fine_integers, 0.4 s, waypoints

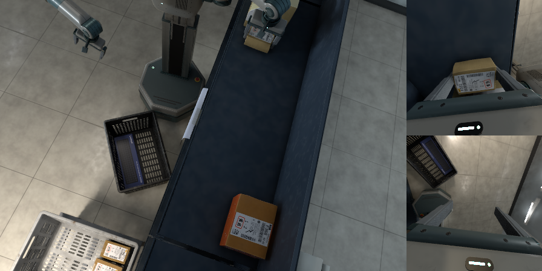R 476 -362 1206, -15 -32 -94, -14 -93 34, 128. L 443 441 1581, -22 3 -98, -13 -99 0, 110. Camera 1324 258 2612, -36 4 -93, -22 97 13
47604,-36177,120612,27890,-2389,-1795,12756,44253,44128,158148,-31003,2019,3441,11009

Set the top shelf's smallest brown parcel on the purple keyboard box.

47575,-36184,120620,27892,-2368,-1775,12756,45241,42474,160991,-31212,2195,2946,10884
